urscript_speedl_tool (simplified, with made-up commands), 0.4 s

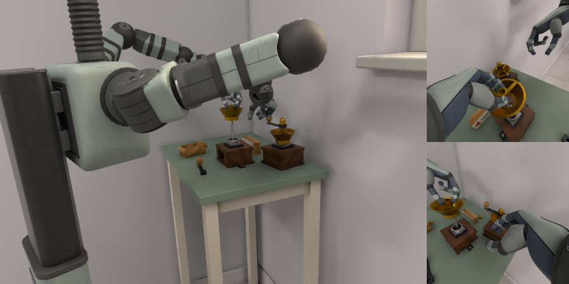R 114 225 1025, -38 76 52, 82 1 58, 25, tips 13 21 104, 20 58 105, 5 58 105, -8 34 55. L 49 219 1190, 0 86 -50, -100 0 0, 15, tips 13 -25 104, 19 -53 105, 5 -52 106, -8 -36 47. Base. Camera 429, -2 28 96, 100 7 0

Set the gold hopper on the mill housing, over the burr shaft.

right: speedl(in_tool([0.000, 0.000, 0.000, 0.00, 0.00, 0.00]), a=5)
right: rq_move(176)
right: set_thumb([0.000, 0.000, 0.000])
right: set_index([0.000, 0.000, 0.000])
right: set_middle([0.000, 0.000, 0.000])
right: set_ring([0.000, 0.000, 0.000])
left: speedl(in_tool([-0.031, 0.001, 0.044, 0.07, -0.09, -0.01]), a=5)
left: rq_move(254)
left: set_thumb([0.000, 0.000, 0.000])
left: set_index([0.000, 0.000, 0.000])
left: set_middle([0.000, 0.000, 0.000])
left: set_ring([0.000, 0.000, 0.000])
set_base([0.000, 0.000, 0.000])
